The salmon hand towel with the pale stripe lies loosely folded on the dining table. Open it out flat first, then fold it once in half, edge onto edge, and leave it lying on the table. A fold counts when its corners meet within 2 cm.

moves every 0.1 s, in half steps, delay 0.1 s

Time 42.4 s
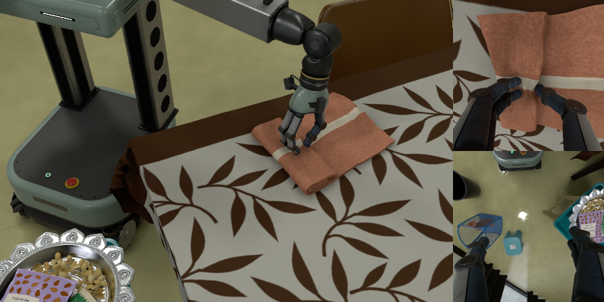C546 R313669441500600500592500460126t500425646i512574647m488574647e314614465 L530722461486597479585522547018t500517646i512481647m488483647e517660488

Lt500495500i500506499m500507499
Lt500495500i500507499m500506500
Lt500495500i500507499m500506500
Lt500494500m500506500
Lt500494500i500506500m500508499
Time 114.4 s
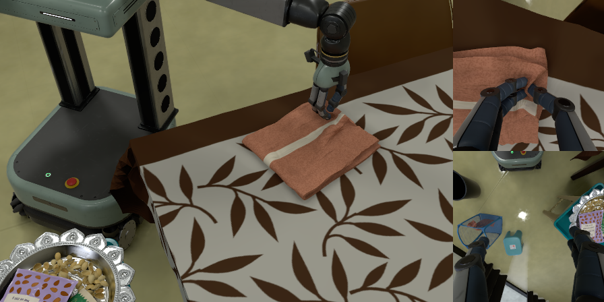C546 R313669441500600500592500460126t500425646i512574647m488574647e314614465 L548722489501600500583499556000t500506647i512491647m488491648e526659501

L483488513
L481492512500498500500
L481496512
hold
L491498507
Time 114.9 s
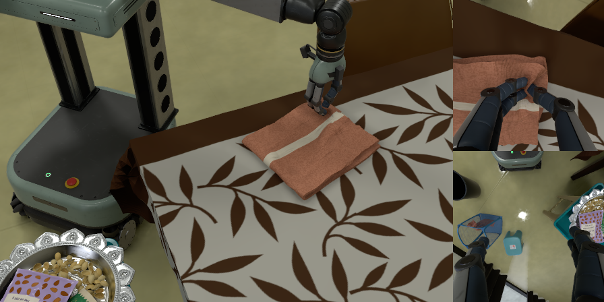C546 R313669441500600500592500460126t500425646i512574647m488574647e314614465 L545721492500600500581500558000t500506647i512491647m488491648e523658504

L496498502
hold
hold
L495500504
L491504507
hold
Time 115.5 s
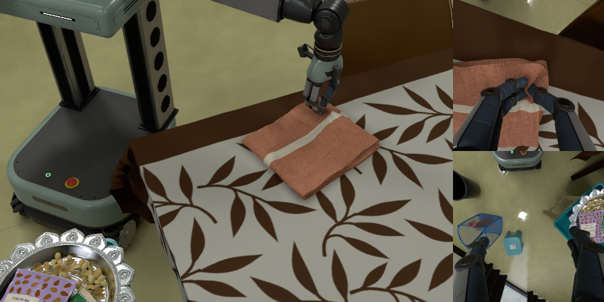C546 R313669441500600500592500460126t500425646i512574647m488574647e314614465 L545722492500600500581500558000t500506647i512491647m488491648e522659504

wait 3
Lt500478487i500518491m500520490
Lt500494494i500505496m500506495
Lt500513498i500490499m500491498
Lt500519500i500484500m500485499
Lt500521500i500482500m500483500
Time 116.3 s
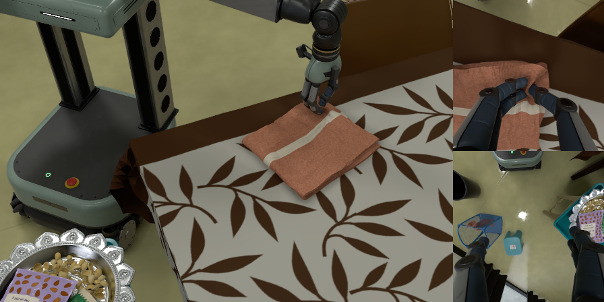C546 R313669441500600500592500460126t500425646i512574647m488574647e314614465 L544722493500600500581500558006t500511644i512488646m488488646e522659505

Lt500511500i500490500m500489500
Li500496500m500496500
Lt500499500
hold
hold
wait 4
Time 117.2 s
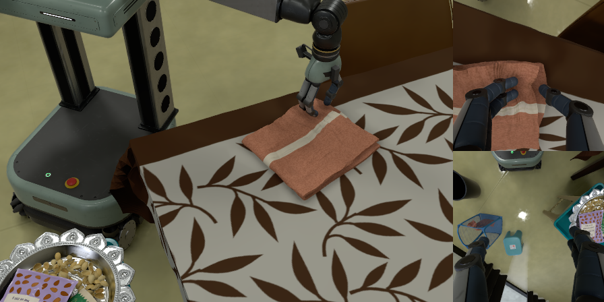C546 R313669441500600500592500460126t500425646i512574647m488574647e314614465 L544722493500600500581500558033t500525645i512475646m488476646e522659505

L499486502
L499466502
L499442497
L501422491
L502410480499500497500
L508402467500500493500
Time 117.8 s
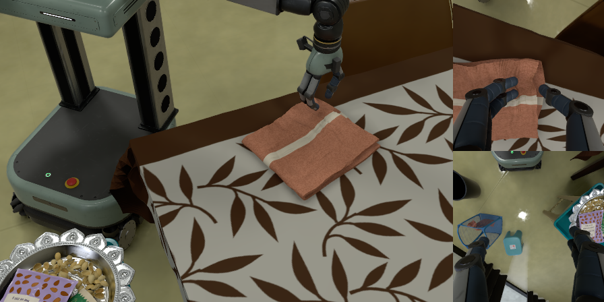C546 R313669441500600500592500460126t500425646i512574647m488574647e314614465 L544713492500600500581500558033t500525645i512475646m488476646e522650504

L510400459499500490500
L512404456499500490500
L512416460500500493500
L509434468499500495500
L506454478
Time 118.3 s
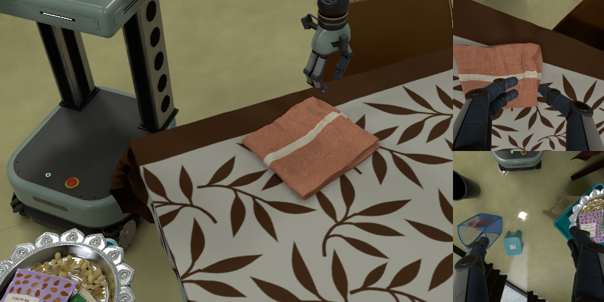C546 R313669441500600500592500460126t500425646i512574647m488574647e314614465 L547694484506600500581495558033t500525645i512475646m488476646e522634497

L502474489499500497500
hold
hold
hold
hold
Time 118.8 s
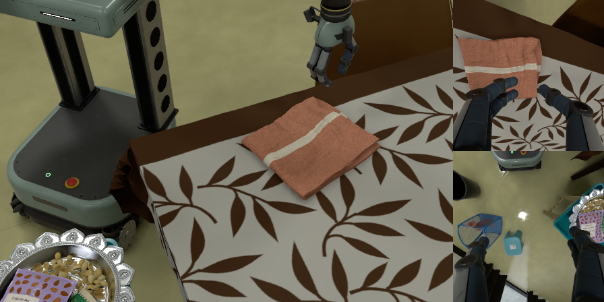C546 R313669441500600500592500460126t500425646i512574647m488574647e314614465 L548690482507600499581494558033t500525645i512475646m488476646e522632496

hold
hold
hold
hold
hold
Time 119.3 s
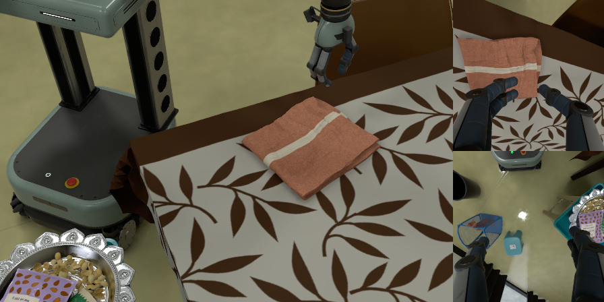C546 R313669441500600500592500460126t500425646i512574647m488574647e314614465 L548690482507600499581494558033t500525645i512475646m488476646e522632496

hold
hold
hold
hold
hold
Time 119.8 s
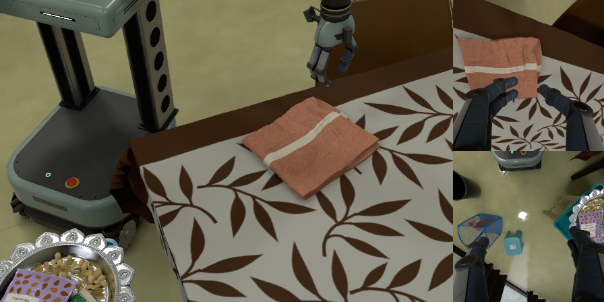C546 R313669441500600500592500460126t500425646i512574647m488574647e314614465 L548690482507600499581494558033t500525645i512475646m488476646e522632496

done
